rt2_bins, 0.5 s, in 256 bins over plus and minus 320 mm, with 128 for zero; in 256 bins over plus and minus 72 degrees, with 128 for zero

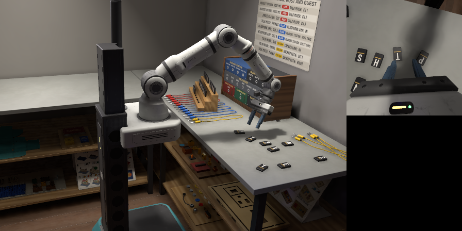R 559 -129 69, -47 -12 -88, -33 94 4, 44. Base. Camera -491 -1542 796, 36 85 -38, 92 -38 3

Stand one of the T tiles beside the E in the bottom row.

0 126 120 119 123 134 129 154 128 128 128
